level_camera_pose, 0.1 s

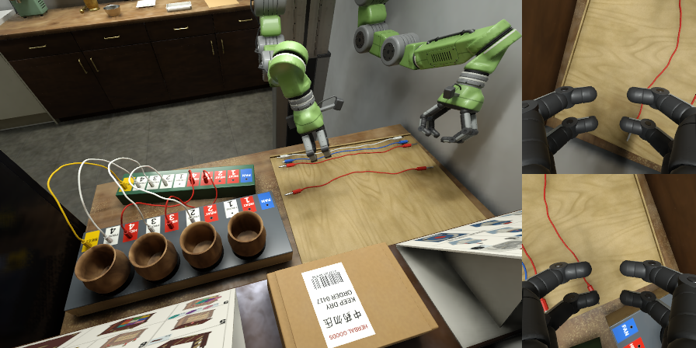R 147 483 495, 38 89 -25, -12 -22 -97, 28, tips 18 -25 131, 18 19 131, -18 19 131, -18 -19 131. L 482 484 538, -26 89 -38, -46 23 86, 29, tips 19 25 131, 18 -20 131, -18 -20 131, -18 20 131. Base. Camera 1544, -3 75 66, 100 4 0
R537621374538589475488478403028t500500500i500500500m500500500r500500500 L620621384474589462454523586029t500500500i500500500m500500500r500500500 B500500500

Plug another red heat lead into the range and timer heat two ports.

R532630375527595482498482402021t500504500i500498500m500497500r500502500 L626630389481594473463519591022t500496500i500503500m500503500r500497500
